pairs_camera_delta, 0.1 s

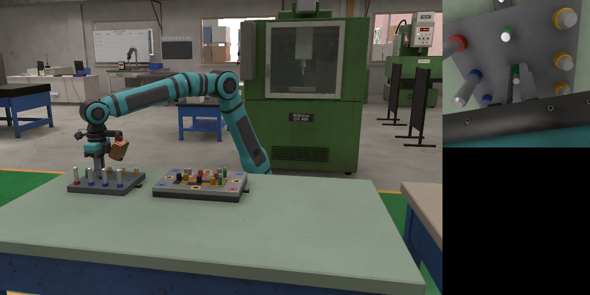R -442 92 1374, 1 97 26, 18 -26 95, 12. Camera 1331, -1 -97 -26

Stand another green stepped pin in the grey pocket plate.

position x=+0 y=-5 z=-1 rotation rx=-0.1 ry=+0.0 rz=+0.1 grip=-2
